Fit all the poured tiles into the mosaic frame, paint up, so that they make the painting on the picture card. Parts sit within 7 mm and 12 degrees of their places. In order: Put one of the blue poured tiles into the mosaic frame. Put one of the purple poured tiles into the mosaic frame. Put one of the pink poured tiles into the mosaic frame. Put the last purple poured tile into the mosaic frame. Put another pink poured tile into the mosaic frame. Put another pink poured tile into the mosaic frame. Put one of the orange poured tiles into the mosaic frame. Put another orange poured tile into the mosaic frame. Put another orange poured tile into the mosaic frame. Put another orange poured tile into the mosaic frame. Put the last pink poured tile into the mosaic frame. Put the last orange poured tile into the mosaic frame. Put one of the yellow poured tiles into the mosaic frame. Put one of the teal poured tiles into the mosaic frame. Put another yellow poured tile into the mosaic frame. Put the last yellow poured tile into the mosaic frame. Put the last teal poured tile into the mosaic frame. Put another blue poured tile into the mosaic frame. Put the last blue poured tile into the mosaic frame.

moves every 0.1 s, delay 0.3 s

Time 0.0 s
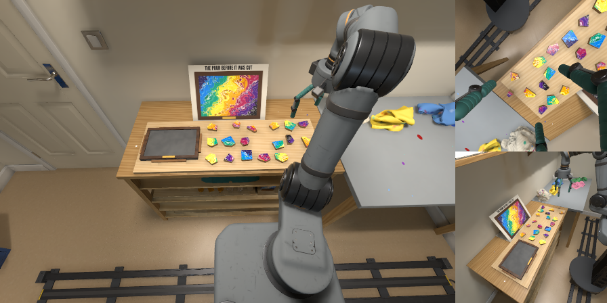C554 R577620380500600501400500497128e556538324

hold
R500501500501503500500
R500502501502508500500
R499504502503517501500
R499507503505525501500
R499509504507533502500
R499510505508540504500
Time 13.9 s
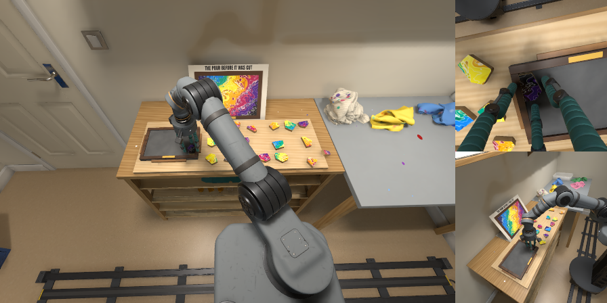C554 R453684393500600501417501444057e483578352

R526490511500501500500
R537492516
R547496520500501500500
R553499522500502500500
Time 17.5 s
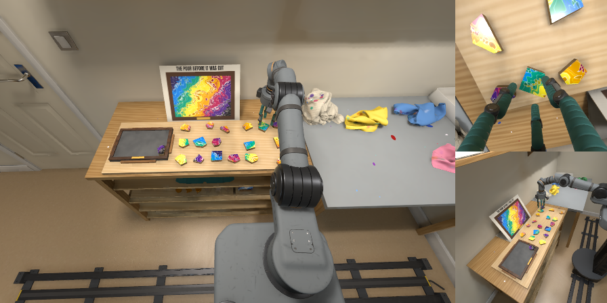C554 R550682435500600504412502452057e546595375

B500490500
hold
hold
hold
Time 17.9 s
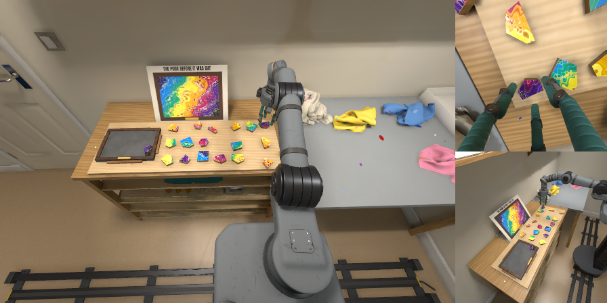C554 R550682435499600504412501452057e546595375

hold
hold
hold
hold
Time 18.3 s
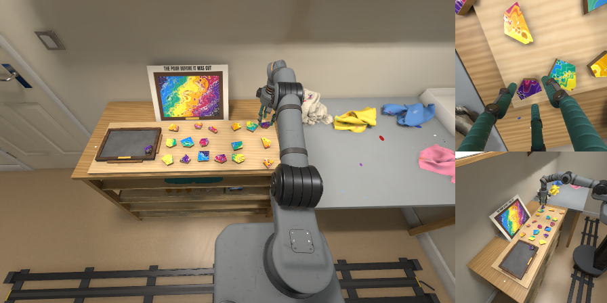C554 R550682435500600504412502452057e547595375

R500505500
R501510501
R501512501500501500500
R500513501
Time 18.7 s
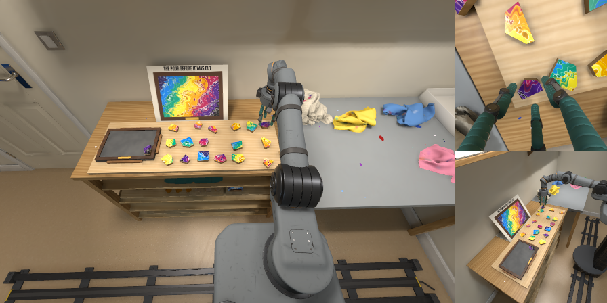C554 R550683435500600504412502452057e547596375

R500510500
R500507500
hold
hold
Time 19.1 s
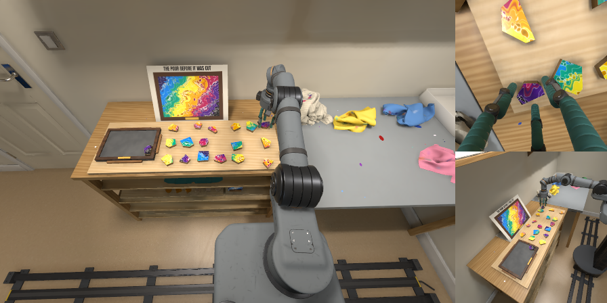C554 R551688435500600504412502453057e547600375

hold
R500500500500500500479
hold
hold
hold
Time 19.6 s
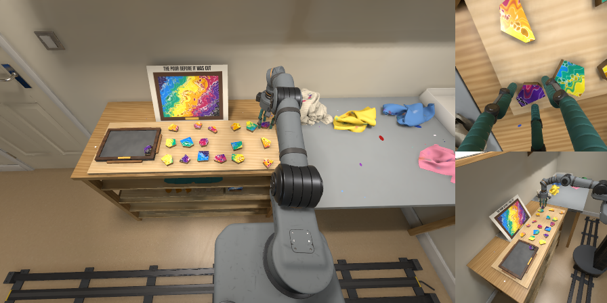C554 R551689435500600504412502453056e547600375

hold
hold
R500499500500500500493
R500490500500500500504
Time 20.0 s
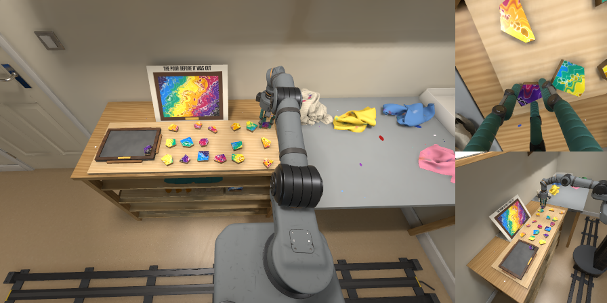C554 R551689435500600504412502453042e547600375

R498480500
R493476497500505500500
R485479493500512500500
R473483488499521500500
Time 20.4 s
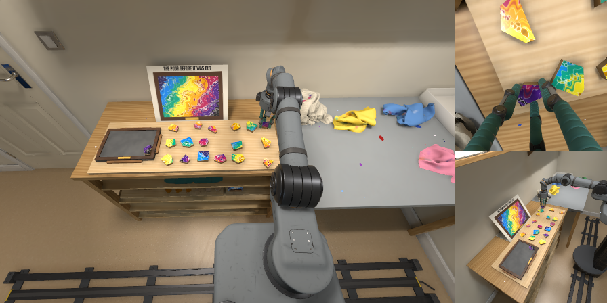C554 R550684435500600504412502453042e547597375

R461487484499530500500
R451493479499538500500
R444498476499543501500
R441499475499546501500
